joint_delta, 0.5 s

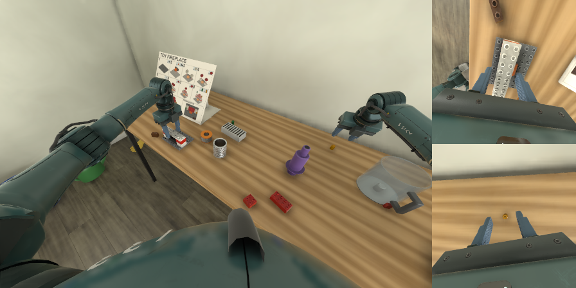R joints 67 45 -58 55 -121 73 25, 645 -452 84, 36 -13 -92, -33 -94 0, 51. L joints 66 28 -54 56 -121 97 79, 598 280 58, -1 -1 -100, 87 -50 0, 51. Torso joints 310. Base. Camera 110 11 500, 70 10 -71, 14 -99 0

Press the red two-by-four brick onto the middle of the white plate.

R500500500501500500500500 L500527506603511524518531 B500500500
